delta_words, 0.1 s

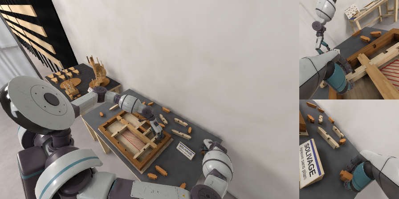R 389 1042 585, -1 100 0, 21 0 98, 22, tips 21 36 154, 34 77 155, 9 78 155. L 3 1015 729, 0 100 -1, -71 1 70, 23, tips 21 -36 153, 34 -80 154, 9 -80 154. Base. Camera 1848, -4 63 78, 100 6 0

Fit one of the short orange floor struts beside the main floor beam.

R right 0 close 17t502515495i498493497m499494496 L right 1 up 13 tipaway 0 open 6t500503500i500497500m500497500 B500500500
